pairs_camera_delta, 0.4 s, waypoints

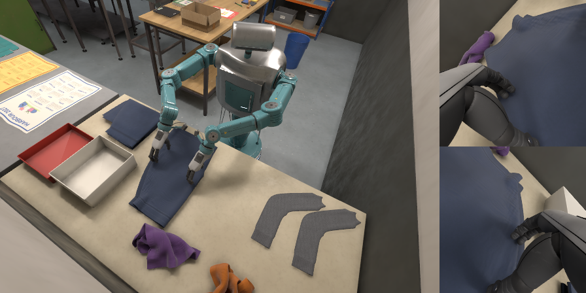R -289 37 1034, -8 62 78, -52 64 -57, 80, tips 15 -1 124, 21 94 125, 4 95 125. L -113 128 979, -8 62 78, 51 -65 56, 80, tips 15 1 125, 21 -94 126, 4 -94 125. Base. Camera 1684, 7 -61 -79

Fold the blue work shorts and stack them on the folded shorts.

R: position x=+0 y=+3 z=+4 grip=-1 thumb thumb_x=+0 thumb_y=+0 thumb_z=+0 index index_x=+0 index_y=+1 index_z=+0 middle middle_x=+0 middle_y=+0 middle_z=+0 | L: position x=+0 y=+3 z=+4 thumb thumb_x=+0 thumb_y=+0 thumb_z=+0 index index_x=+0 index_y=+0 index_z=+0 middle middle_x=+0 middle_y=+0 middle_z=+0 | base forward=+0 left=+0 turn_left=+0.0
